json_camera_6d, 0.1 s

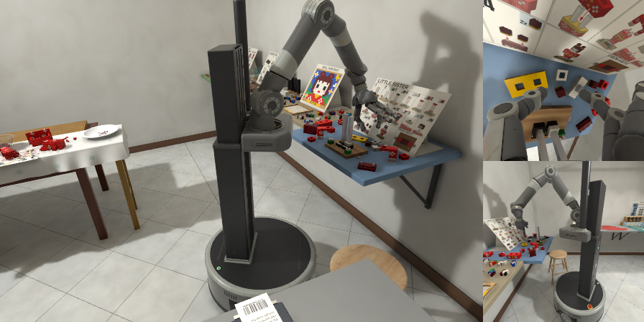R 630 -174 1483, 29 95 11, 51 -5 -86, 59, tips 0 -43 176, 30 125 157, 0 40 178, -30 124 157. Base. Camera 1427, -7 -89 -45
{"arm": {"position": [0.630, -0.174, 1.483], "rotation": [0.811, -0.310, 0.497, 0.506, -0.054, -0.861], "gripper": 0.059, "thumb": [0.000, -0.043, 0.176], "index": [0.030, 0.125, 0.157], "middle": [0.000, 0.040, 0.178], "ring": [-0.030, 0.124, 0.157]}, "base": [0.000, 0.000, 0.000]}

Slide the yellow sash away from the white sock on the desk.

{"arm": {"position": [0.631, -0.171, 1.486], "rotation": [0.809, -0.312, 0.498, 0.506, -0.060, -0.860], "gripper": 0.060, "thumb": [0.000, -0.042, 0.176], "index": [0.030, 0.126, 0.156], "middle": [0.000, 0.040, 0.178], "ring": [-0.030, 0.124, 0.158]}, "base": [0.000, 0.000, 0.000]}
